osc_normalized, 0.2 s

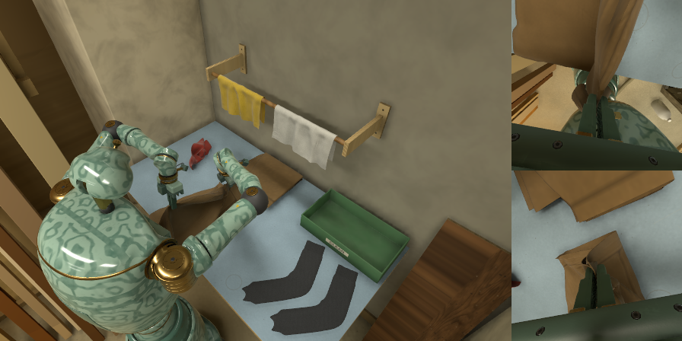R 565 -16 139, 22 14 -97, -34 -92 -21, 4. L 297 57 217, -22 -9 -97, -18 -98 13, 4. Base. Camera -146 -656 1158, 58 41 -70, 55 -83 -2

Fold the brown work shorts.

[0.000, 0.000, 0.000, 0.000, 0.000, 0.000, 0.90, 0.000, 0.000, 0.000, 0.000, 0.000, 0.000, 0.97, 0.000, 0.000, 0.000]
